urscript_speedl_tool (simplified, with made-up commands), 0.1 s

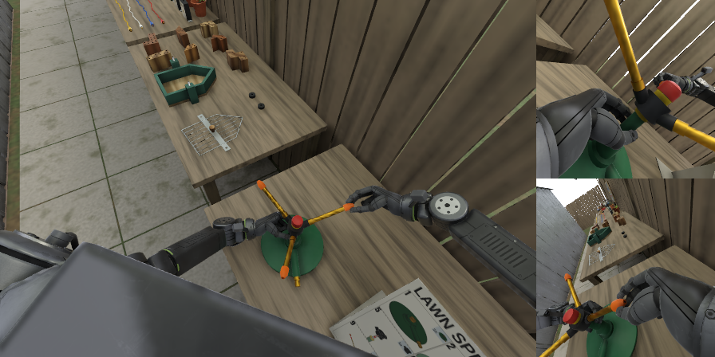R 218 564 290, -87 46 -17, -4 29 96, 7, tips 11 30 104, 21 51 105, 4 48 105, -8 37 47, -18 35 43. L 74 670 259, 86 4 -51, -51 1 -86, 16, tips 13 -25 104, 20 -53 105, 5 -53 106, -9 -36 47, -18 -35 43. Base. Camera 769, 0 83 56, 100 0 0

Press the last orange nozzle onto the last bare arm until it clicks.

right: speedl(in_tool([-0.002, -0.002, 0.023, 0.00, 0.00, 0.00]), a=5)
right: rq_move(255)
right: set_thumb([0.003, 0.029, -0.021])
right: set_index([-0.005, -0.010, -0.009])
right: set_middle([0.000, -0.016, -0.010])
right: set_ring([0.000, 0.000, 0.000])
right: set_little([0.000, 0.000, 0.000])
left: speedl(in_tool([0.000, 0.000, 0.000, 0.00, 0.00, 0.00]), a=5)
left: rq_move(254)
left: set_thumb([0.000, 0.000, 0.000])
left: set_index([0.000, 0.000, 0.000])
left: set_middle([0.000, 0.000, 0.000])
left: set_ring([0.000, 0.000, 0.000])
left: set_little([0.000, 0.000, 0.000])
set_base([0.000, 0.000, 0.00])
